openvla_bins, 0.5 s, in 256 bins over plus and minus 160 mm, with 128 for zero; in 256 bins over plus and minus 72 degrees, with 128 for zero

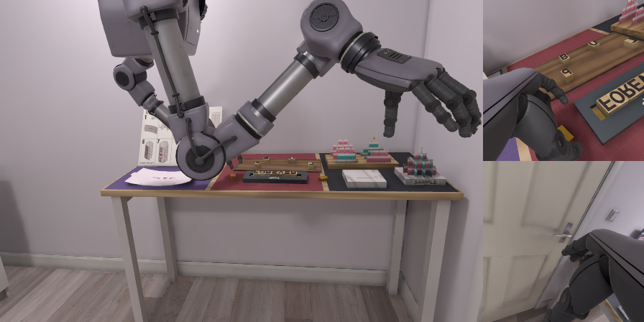R 283 -53 485, 38 89 25, 60 -3 -80, 96, tips 15 -12 123, 26 105 124, 5 106 125, -16 106 122, -40 102 103. L -27 10 1318, 38 92 11, -36 26 -90, 40, tips 15 -9 124, 24 -84 125, 5 -44 74, -11 -40 66, -27 -38 59. Base. Camera 462, -6 -95 -29

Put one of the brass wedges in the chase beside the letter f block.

128 128 128 128 128 128 255 128 128 128 128 128 128 128 128 128 128 128 128 128 128 128 97 139 136 121 81 99 106 128 128 128 128 128 128 128 128 128 128 128 128 128 128 128 128 128 128
